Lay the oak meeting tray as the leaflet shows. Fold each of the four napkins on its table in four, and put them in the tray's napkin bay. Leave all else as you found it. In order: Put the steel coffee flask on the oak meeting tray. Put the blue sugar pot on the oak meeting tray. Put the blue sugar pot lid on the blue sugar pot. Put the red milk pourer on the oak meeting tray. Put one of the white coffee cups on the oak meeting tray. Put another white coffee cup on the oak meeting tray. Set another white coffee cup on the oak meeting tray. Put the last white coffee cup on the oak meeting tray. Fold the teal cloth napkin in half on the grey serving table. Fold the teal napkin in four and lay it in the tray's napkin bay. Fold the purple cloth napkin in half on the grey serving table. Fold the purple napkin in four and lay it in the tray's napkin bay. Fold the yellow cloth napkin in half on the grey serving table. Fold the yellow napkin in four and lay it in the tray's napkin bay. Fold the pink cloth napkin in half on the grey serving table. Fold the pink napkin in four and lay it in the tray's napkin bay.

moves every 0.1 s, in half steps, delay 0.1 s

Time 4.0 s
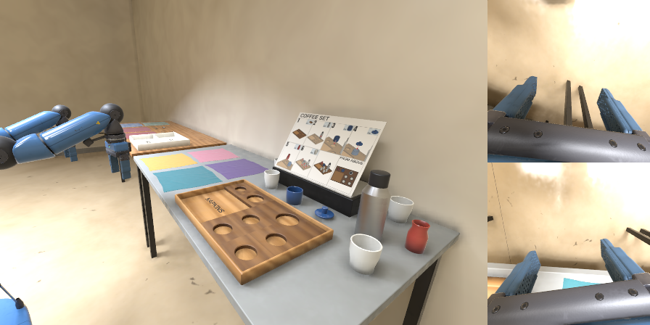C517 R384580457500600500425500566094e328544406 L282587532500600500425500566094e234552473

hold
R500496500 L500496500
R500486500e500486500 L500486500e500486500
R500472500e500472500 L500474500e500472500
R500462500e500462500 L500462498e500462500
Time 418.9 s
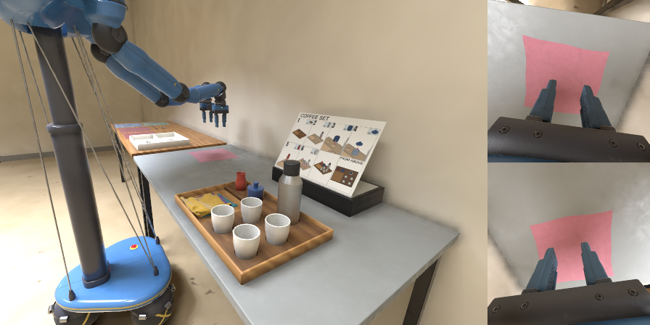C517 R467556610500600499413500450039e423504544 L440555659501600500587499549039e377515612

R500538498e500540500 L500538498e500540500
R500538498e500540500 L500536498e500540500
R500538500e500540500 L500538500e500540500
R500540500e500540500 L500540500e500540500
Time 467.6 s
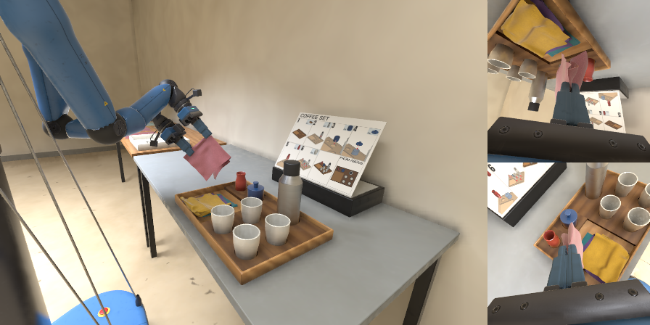C517 R470542469567573485478500402002e409524405 L453561472571568484522499597002e336533457

R522504506 L524502507
R526508509 L529506510
R527512513 L527510513
R526514515 L526514515
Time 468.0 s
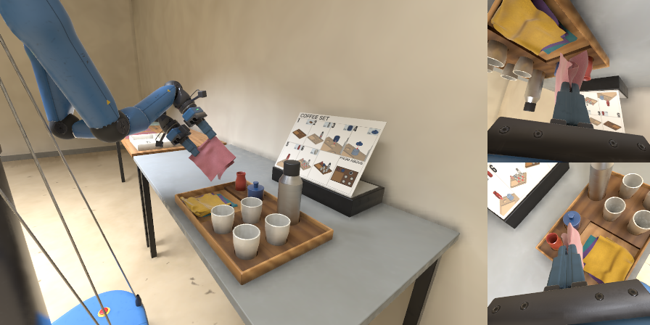C517 R475543470567573485479500402002e410523406 L458562474571568485522499598002e340533458

R521518514 L521518514
R515520511 L517520511
R508526510 L510526510
R504530509 L506530511
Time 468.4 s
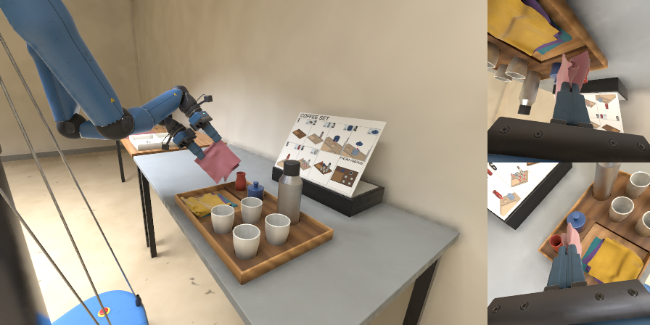C517 R479548473567573485479500402002e413522408 L462566477571568485522499598002e345533460

R502532508 L502532508
R499532506 L499532506
R498530502 L498530502
R500526498 L500524498
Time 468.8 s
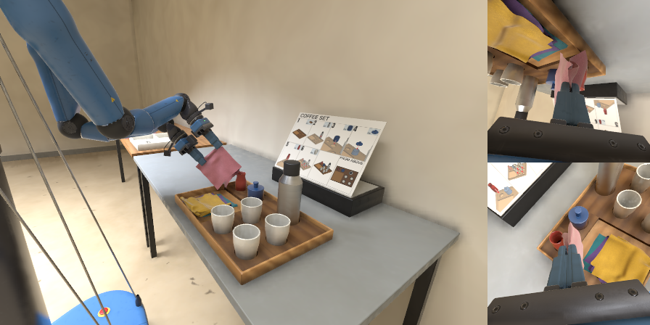C517 R480555475567573485479500402002e413521409 L463574478571568485522499598002e346533460

R499518496 L499518496
R499512496 L499512496
R499506496 L497506497
R500502498
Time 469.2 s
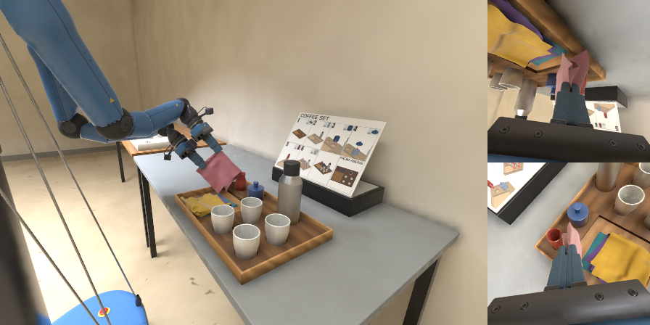C517 R479559474567573485479500402002e412522408 L463577478571568485522499598002e346533460

L500500500
hold
hold
hold
hold
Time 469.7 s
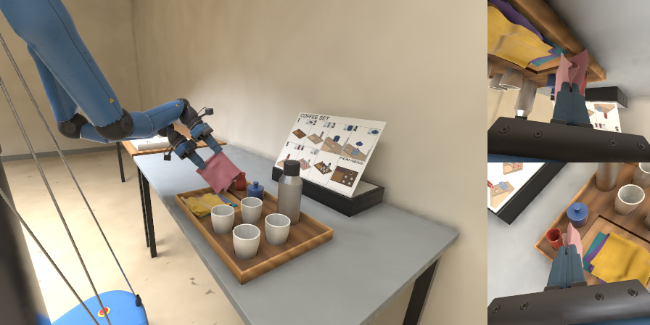C517 R479559474567573485479500402002e412522408 L463578478571568485522499598002e346533460

hold
hold
hold
hold
hold
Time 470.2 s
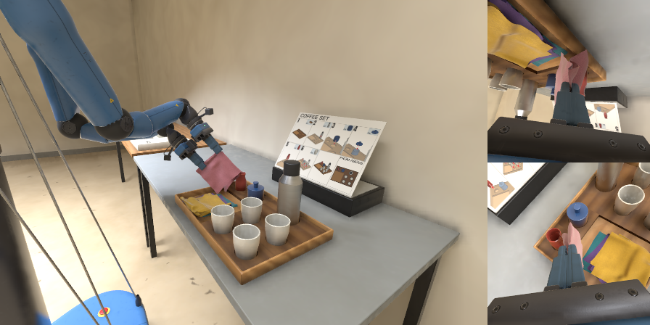C517 R479559474567573485479500402002e412522408 L463577478571568485522499598002e346533460

hold
R498500490 L498500490
R495500478502500500500 L496500480502500500500
R494500471503502497500 L495500475503502497500
R493500469503504497500 L495500475503504497500
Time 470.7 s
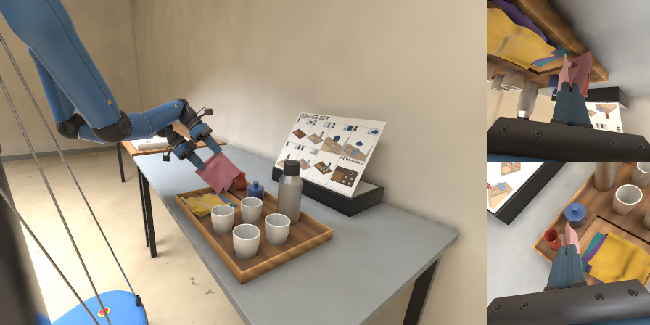C517 R479559471567573486479501402002e412523406 L462578475571568485522498598002e345533460

R491502467504504499500 L494504473504504499500
R493504467504504499500 L494506473506504499500
R492508465505506497500 L494506473507506496500
R492508463507506496500 L496506472507506496500
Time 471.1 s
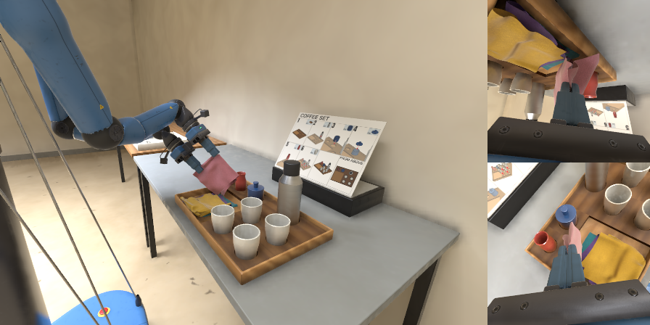C517 R477560463568572486475505403002e409527397 L461579468572568486526493596002e341533459

R492506463510506498500 L497506474508506498500
R492508463510508498500 L495508475510508498500
R492514463512510497500 L495512477514512497500
R492518463514512499500 L496514480516514499500
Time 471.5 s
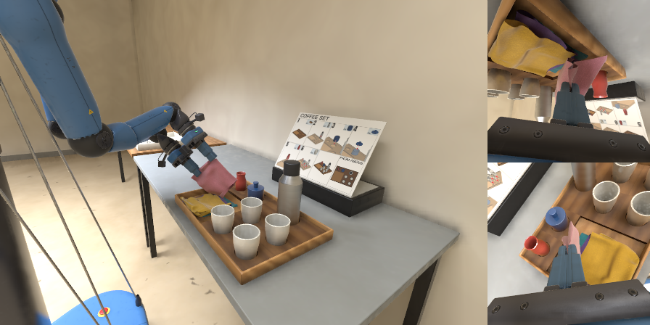C517 R475562454568572488469514406002e406530388 L460581463572567486532485594002e339533458

R492522463516514501500 L498516482518514500500
R492524465518516500500 L499518486519516502500
R492526465519516502500 L499516486521516502500
R492528465519516504500 L497514486521516504500
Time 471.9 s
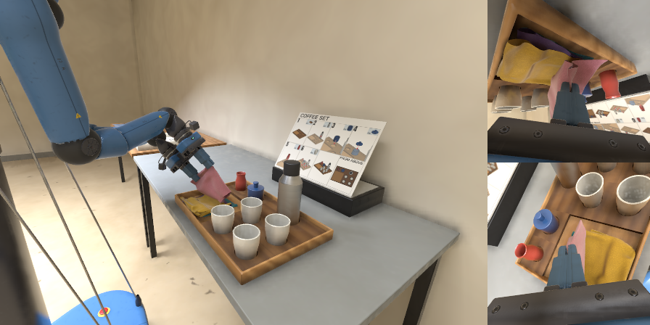C517 R474567448567574490460524412002e403532381 L460584460571570487541474587002e339533458

R493528467521514504500 L497514486522514506500
R493528469522512506500 L497514488524514505500
R493528469522512506500 L495514487524512507500
R493530469522512508500 L495512487522512508500
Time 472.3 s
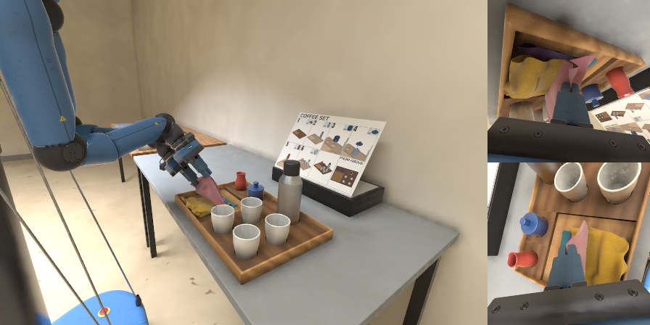C517 R472573440563578495450536421002e400533373 L459588457567574492552461576002e341533458

R494530471522510508500 L497510486522512509500
R494530473522510508500 L497512486524510509500
R495530475521510510500 L499510486522508509500
R495530475521508510500 L497508486521508510500
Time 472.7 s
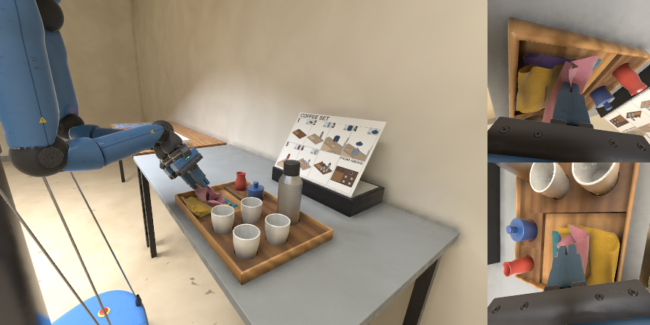C517 R471581433557582504440545434002e395533363 L458590453561579502561452563002e344533458

R495528477520506508500 L497508486521506510500
R495526477518504508500 L497508484521504510500
R493524479517504511500 L497508484519504510500
R494524481516504509500 L497508484517504511500
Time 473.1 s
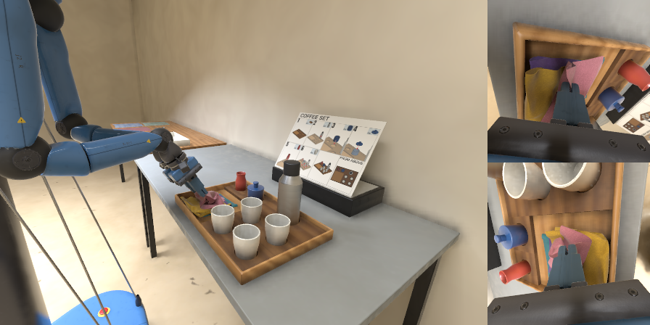C517 R470586429552584513435549442002e391532358 L458592450555582511567448553002e347533457

R496522482516502509500 L497506486514504509500
R496522482514502509500 L497506488514502509500
R497518486512502508500 L497506488512500508500
R497516488509500506500 L497504488511500506500
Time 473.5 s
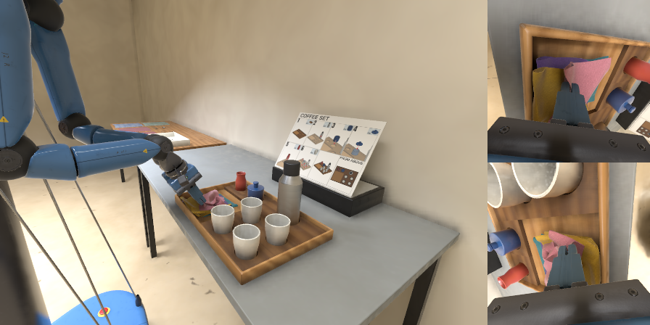C517 R469592424546586523430551450002e385531355 L457594447549585520572447546002e352532455

R498508492507500503500 L496502493507502505500
R500502498
hold
hold
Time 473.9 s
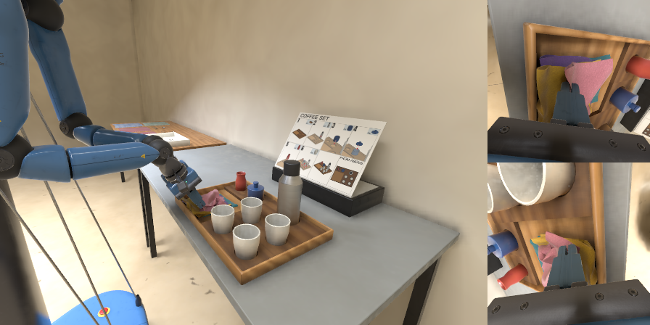C517 R469593424545586525429552452002e384531355 L457594446548585523573447544002e353532454

hold
R501492504493500497500 L501498504495500497500
R502482508489500494500 L502494508489498494500
R503476514486500493500 L501492512486498491500
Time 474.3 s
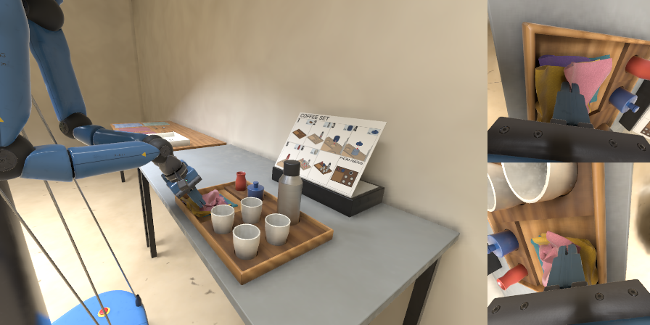C517 R469591424547586522430551449002e386531355 L457593447549585519572448546002e351532455

R501474516484498491500 L501492512484498491500
R501472516484498491500 L501490512482498492500
R504470518484496491500 L501488512481498490500
R504470520482496492500 L503488514481496490500
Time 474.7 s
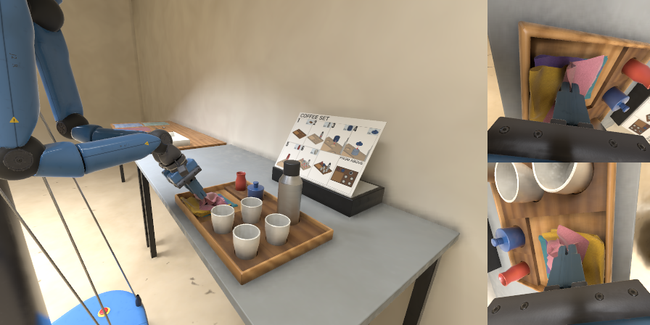C517 R469585428552584512435549442002e390532358 L457591450555583509567450554002e346533457

R503468522479494490500 L503486514479494490500
R503466522479494490500 L501486514479492490500
R503466524479492490500 L501484514479492488500
R503466526480490492500 L499484515479492490500
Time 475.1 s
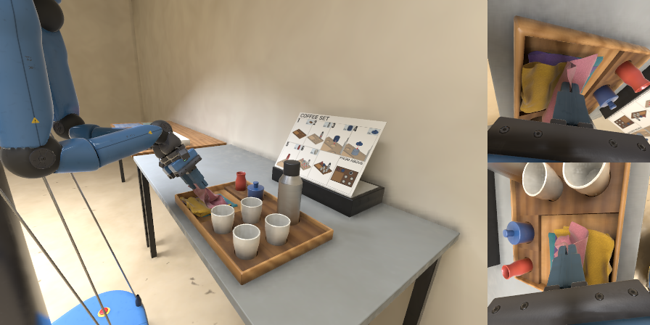C517 R470579432557582503440544433002e394533362 L458589453561580500561453564002e343533458

R502464528480490492500 L499482515479490490500
R505462532482490492500 L499480515480488492500
R505464532482488494500 L499480515480488492500
R503464532480488494500 L499480516480486494500
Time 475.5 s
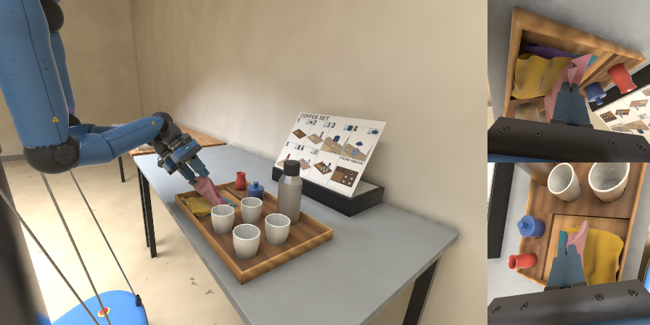C517 R471570440563578495450536421002e399533371 L457584456567574492551462577002e339533458

R503464534480488494500 L499478516480486494500
R503464534483486496500 L499474516481486496500
R503464534483486497500 L499474516481486498500
R503464534484486499500 L499474515483488497500
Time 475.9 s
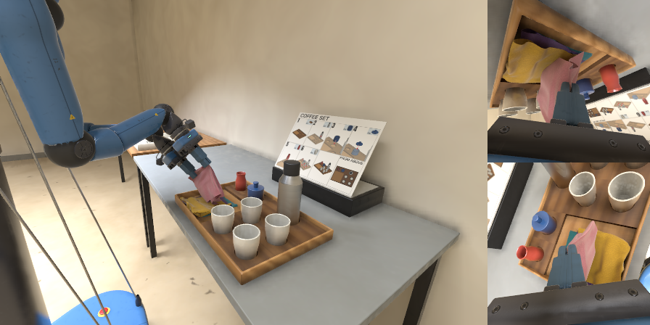C517 R471563446566575491458527413002e402532378 L457579460570571489542471586002e337533458

R505466532485488499500 L499474515483488497500
R505466532485488499500 L499472516484488499500
R503468532485488499500 L499472515486488501500
R502468530488490501500 L499472515486488501500
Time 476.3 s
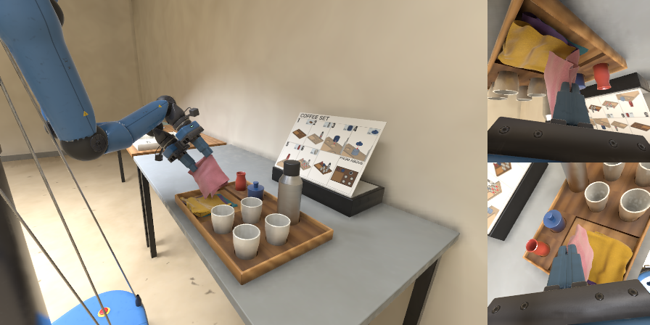C517 R472555454567573489467516407002e405530386 L457574463571569487534482592002e336533458

R502470528488490503500 L499472515486490501500
R502472528488490503500 L499472515488492501500
R503474526490492500500 L499474515490492502500
R503474524492494502500 L499476513490492502500
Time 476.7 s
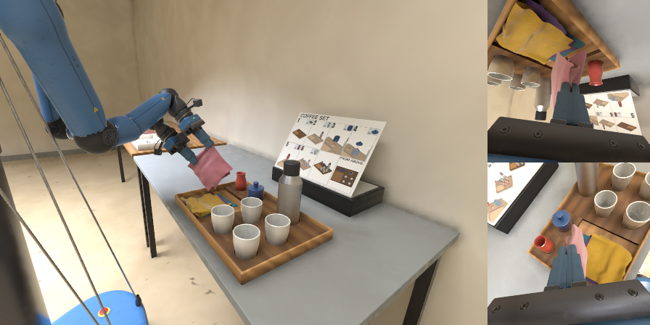C517 R473549460567573487474507404002e407528394 L457567466572568486527491596002e337533458

R503476522492494502500 L499478513492492502500
R500480520492494502500 L500480510492494502500
R501482516492494502500 L500484510492496502500
R502488510 L499490506
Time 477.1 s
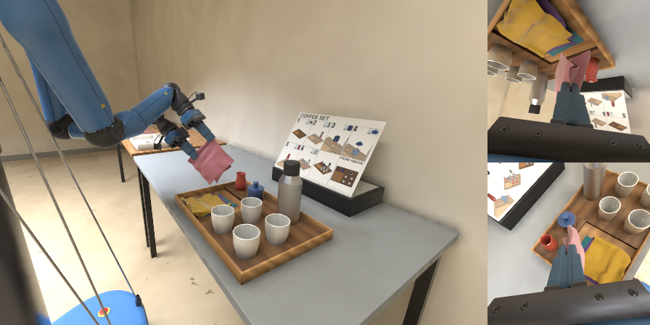C517 R473544465567573485479500402002e409525402 L457562469572568485522499598002e338533458

hold
hold
hold
hold
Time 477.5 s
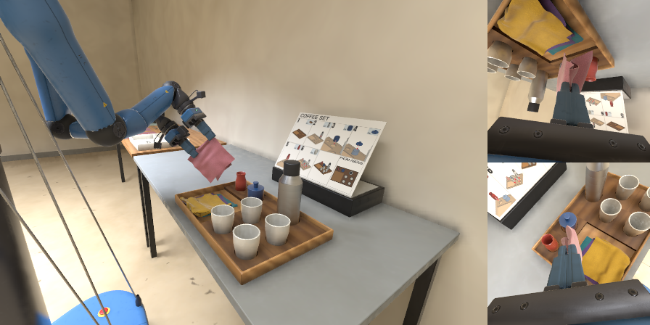C517 R474543466567573485479500402002e409525402 L457562469572568484522499598002e338533458

hold
hold
hold
hold
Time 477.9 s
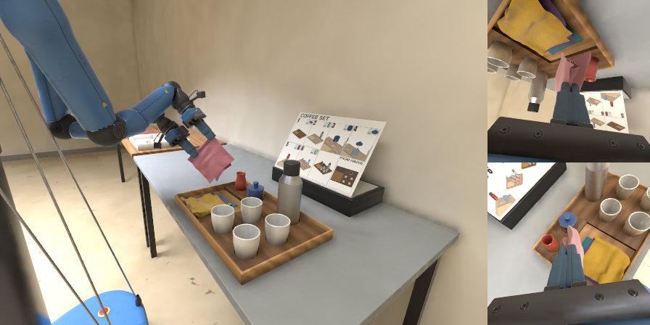C517 R474543466567573485479500402002e409525402 L457562469572568484522499598002e338533458

hold
hold
hold
hold
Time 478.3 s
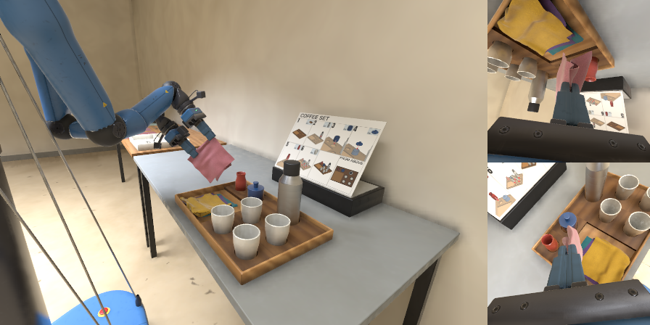C517 R474543466567573485479500402002e409525402 L457562469572568484522499598002e338533458

hold
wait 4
L500500500500500500520
hold
hold
